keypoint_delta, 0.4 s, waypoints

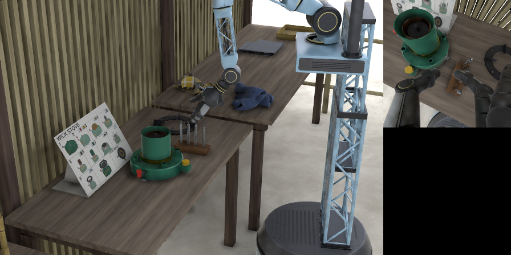R 12 1202 2619, -62 79 3, 3 -1 100, 30, tips 0 -28 176, 30 125 157, 0 26 178, -30 125 157. Base. Camera 1420, 0 43 90, 100 0 0

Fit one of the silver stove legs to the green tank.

R562532532494498513507499521t500500500i500500500m500500501r500500500 B500500500
